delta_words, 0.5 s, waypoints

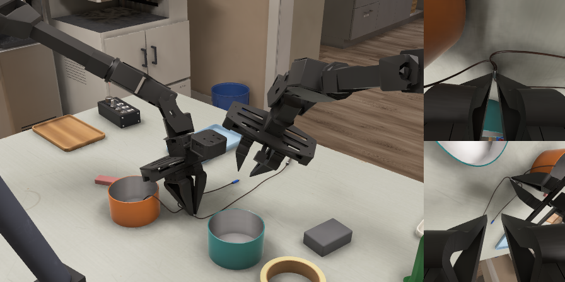R 61 410 704, -33 87 37, -90 -40 15, 20. L -35 496 702, 23 93 -29, 73 4 68, 5. Camera 512, 0 45 89, 100 0 0

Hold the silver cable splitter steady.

R left 10 down 20 away 60 tipnear 4 cw 12 tipright 7 close 1 L left 2 near 16 tipaway 24 cw 4 tipright 3 close 3
